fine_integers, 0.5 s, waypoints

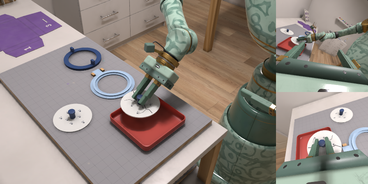R 520 -252 89, 77 -14 -62, -18 -98 -1, 20. L 428 40 262, -19 -98 -7, -93 16 33, 110. Camera 1001 158 671, -57 -49 -66, -65 76 -1
51999,-25164,8863,27525,-2571,13307,2034,42846,3953,26193,12858,-11131,7834,11000

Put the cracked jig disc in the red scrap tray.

52854,-22019,8261,27858,-1604,13499,0,42787,3956,26245,12854,-11133,7838,11000
